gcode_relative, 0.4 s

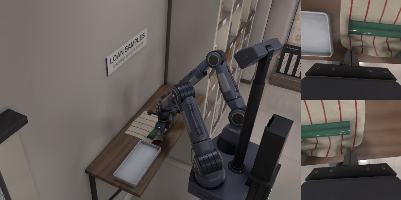R 461 -193 59, 3 0 -100, 8 -100 0, 2. L 448 -30 58, 3 0 -100, 8 -100 0, 2. Base. Camera -262 1201 1373, 44 -67 -60, -83 -56 2

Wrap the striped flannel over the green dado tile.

T1 G91 G1 X59.8 Y4.6 Z3.0 A0.6 B-2.8 C-0.1 S4.9
T2 G91 G1 X59.6 Y4.9 Z3.6 A0.0 B-3.0 C0.2 S4.4
